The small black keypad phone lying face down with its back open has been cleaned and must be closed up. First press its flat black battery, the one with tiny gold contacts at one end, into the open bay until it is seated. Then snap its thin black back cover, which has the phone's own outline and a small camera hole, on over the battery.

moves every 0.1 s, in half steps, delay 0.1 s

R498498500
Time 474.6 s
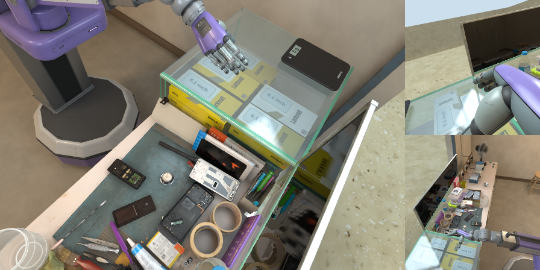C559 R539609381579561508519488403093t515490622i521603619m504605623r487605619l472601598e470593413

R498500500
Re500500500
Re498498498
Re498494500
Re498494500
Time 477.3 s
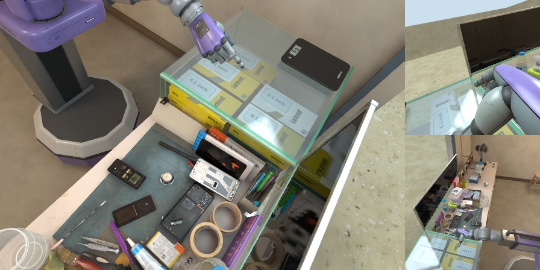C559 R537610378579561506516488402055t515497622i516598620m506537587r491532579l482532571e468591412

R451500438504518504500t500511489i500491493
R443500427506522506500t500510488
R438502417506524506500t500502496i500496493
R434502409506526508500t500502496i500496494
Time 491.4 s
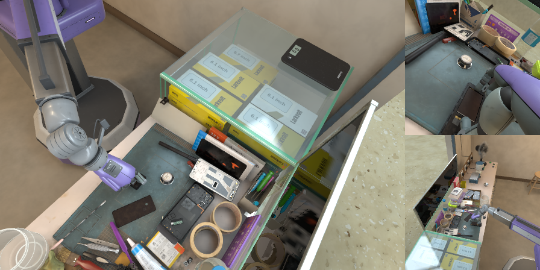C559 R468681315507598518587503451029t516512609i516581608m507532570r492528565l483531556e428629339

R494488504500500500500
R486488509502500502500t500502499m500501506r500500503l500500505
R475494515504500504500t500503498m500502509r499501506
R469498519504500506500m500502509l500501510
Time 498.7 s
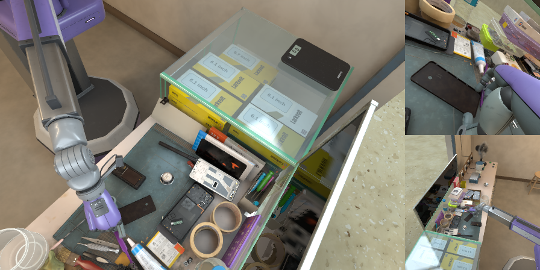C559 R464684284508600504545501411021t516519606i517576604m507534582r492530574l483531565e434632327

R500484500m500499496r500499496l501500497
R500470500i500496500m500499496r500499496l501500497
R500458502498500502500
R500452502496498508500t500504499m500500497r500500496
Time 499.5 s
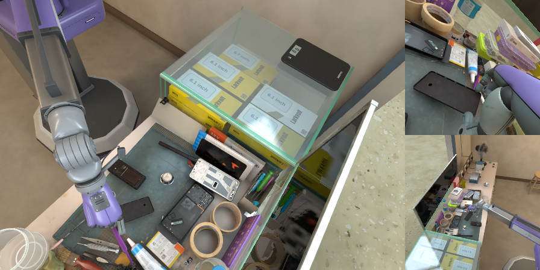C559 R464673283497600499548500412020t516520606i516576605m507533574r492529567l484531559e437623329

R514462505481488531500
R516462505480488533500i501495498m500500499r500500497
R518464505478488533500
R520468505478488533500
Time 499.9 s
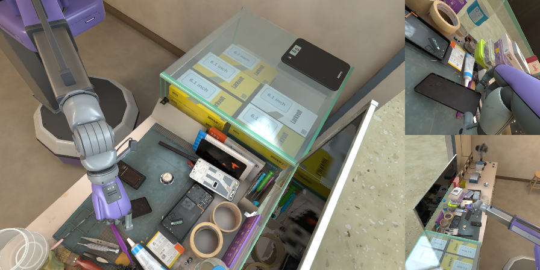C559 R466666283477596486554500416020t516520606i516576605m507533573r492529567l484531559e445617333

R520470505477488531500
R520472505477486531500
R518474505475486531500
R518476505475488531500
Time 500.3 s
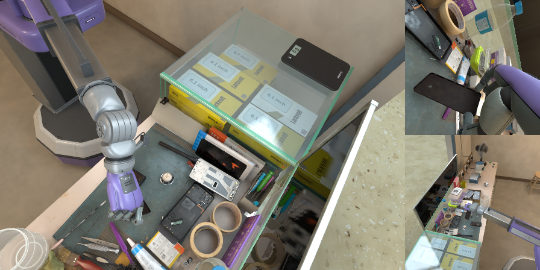C559 R470660284460586469561500421020t516520606i517576605m507533573r492529566l484531558e454615339

R520480505475488531500
R518482503475488531500
R518486503473486529500
R516490505473488529500
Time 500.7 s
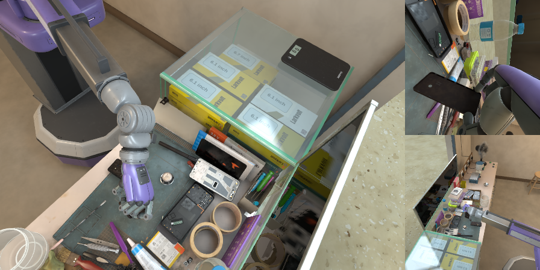C559 R473656283447570452568501426020t516520606i517576605m507533573r492529566l484531558e462617345

R516492505471488529500
R516494505471488527500
R514498505471486527500
R512504505471486525500
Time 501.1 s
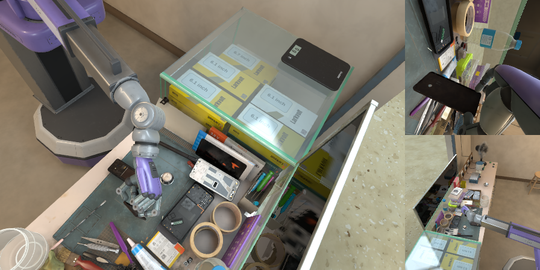C559 R475654283441552438573500431020t516520606i517576605m507533573r492529566l484531558e467624351

R508506502471488525500
R506508502473490521500
R504510502477490519500
R502512502481492513500
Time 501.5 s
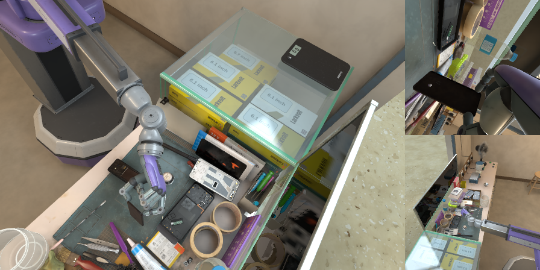C559 R478655283440528425578500438020t516520606i517576605m507533573r492529566l484531558e468633356

R500514502485494511500
hold
R498504500
hold
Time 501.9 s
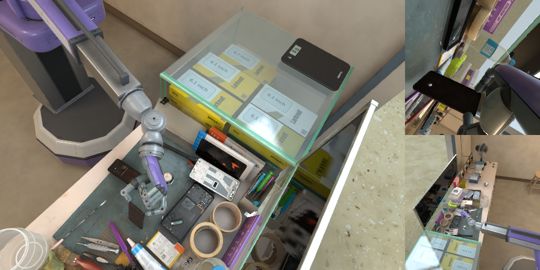C559 R478657284442517421581500441020t516520606i517576605m507533573r492529566l484531558e468640357

hold
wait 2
R504504508504500494500r500500499
R509510516512500491500t500502500i500498500l500500501
R513512523519500485500t500499500i500501500r499500500l500500499
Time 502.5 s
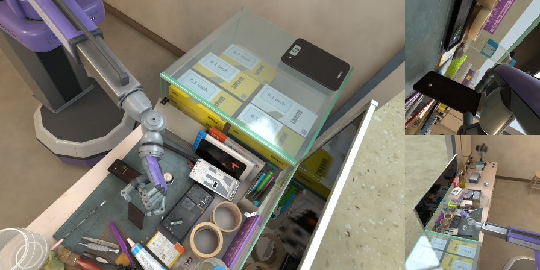C559 R478657284442519421580500441020t516520606i517576605m507533573r492529566l484531558e468640357

R515512523525500481500r500500499l501500500
R515512523529500477500r500500499l501500500
R517514525533500476500m500501505r500500503l500500505
R517518527533500476500m500502509r500500505
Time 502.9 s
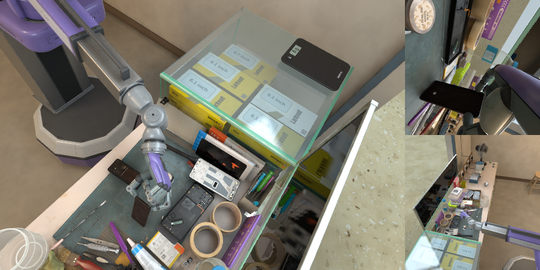C559 R481661288445536425580500441021t516519606i517577605m507533573r492529566l484531558e468636359

R517522529535500476500m500503509r499502508l500500507
R513526531531500483500m500502507l499501508
R511530533526500491500m500502505r499502505
R509536530524500503500l499502504
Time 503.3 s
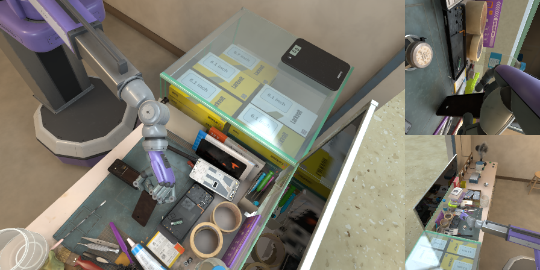C559 R485666294452559435580501441022t516519606i517577605m507535582r492530574l483530565e468631359

R507538528522500509500m499501502r500501502l500501502
R507542522517500513500m499500502l500501502
R509544520514502511500
R511542517510502508500m500500501
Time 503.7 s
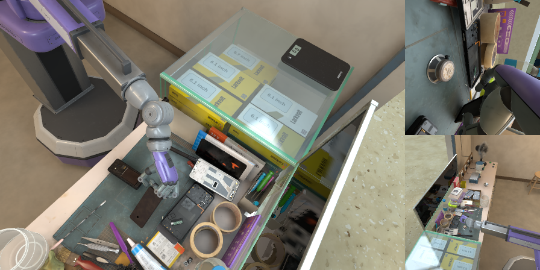C559 R487674299449565444580512441023t516519606i517577605m506536586r491531578l482532569e471632359

R511536519508500506500
R513522521506500502500
R515506523504500498500
R509486514
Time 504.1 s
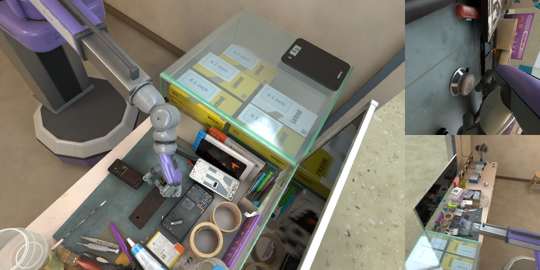C559 R489681303446566448579519442023t516519606i517577605m506536587r491532578l482532570e475637360

R502472504502502496500
R494468492508504492500
R493472488513504485500
R489478483517506481500
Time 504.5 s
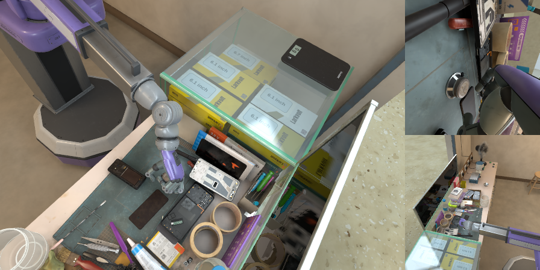C559 R490678304447569450579518441023t516519606i517577605m506536587r491532578l482532570e475633360

R487484481521506477500
R487486477525508473500
R487488477525508471500
R485490477525508469500
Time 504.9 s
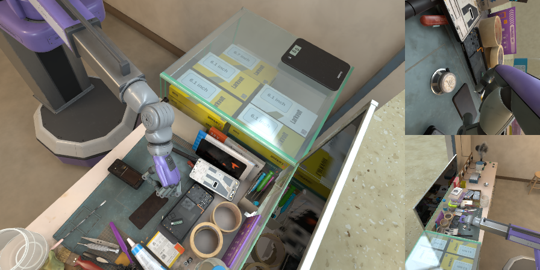C559 R489675302454579460579515441023t516519606i517577605m506536587r491532578l482532570e470626353

R483492477527508469500
R485494477527506469500
R485498477527506469500
R485500475525506469500
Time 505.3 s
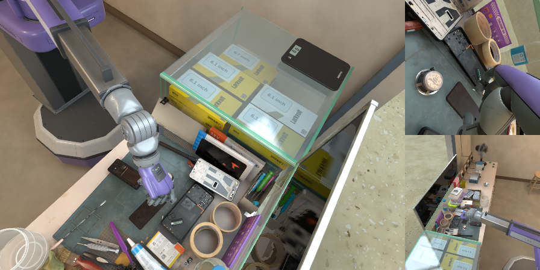C559 R487674298472594479578510439023t516519606i517577605m506536587r491532578l482532570e462622342

R483502477525506469500
R485504477525504469500
R485506479525504469500
R487508481521504473500
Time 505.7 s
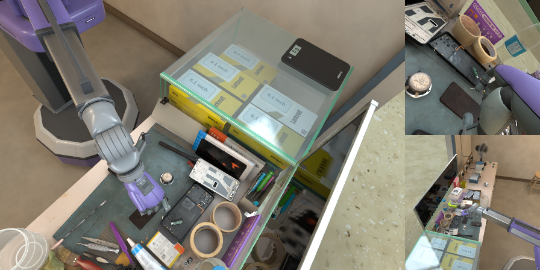C559 R485675294491600497578505437023t516519606i517577605m506536587r491532578l482532570e452623331

R489510485519502477500
R492514490515502483500
R492518490511502488500
hold
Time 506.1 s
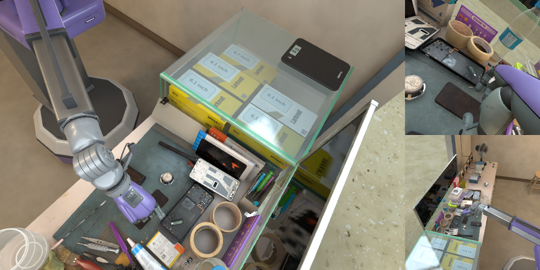C559 R484678291507599510577501436023t516519606i517577605m506536587r491532578l482532570e445626323

R496506498502500496500
hold
hold
hold
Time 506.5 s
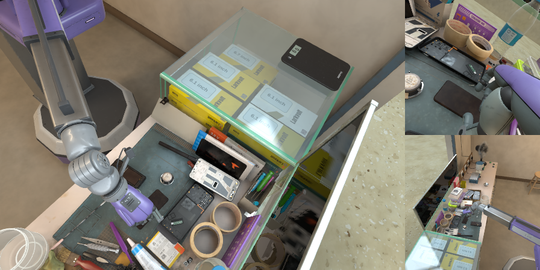C559 R483680290510599512577500436023t516519606i517577605m506536587r491532578l482532570e443629322

R500500502t499496502i499504503
R502504502
R504506504500502500500t499496501
R506508504
R506508504500502500500
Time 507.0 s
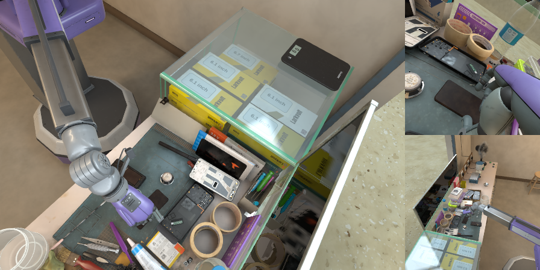C559 R484680291510599512577500436029t515515608i516581608m506536587r491532578l482532570e443629322

R504508502
R502508502
R500510502
R500510502
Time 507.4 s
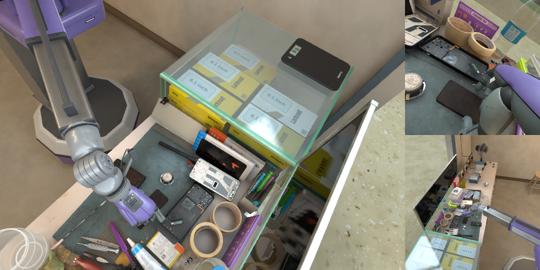C559 R485682291510599512576500435029t515514607i516581608m506536587r491532578l482532570e444631322

R498506500
R498504500
R498504500
R498506502
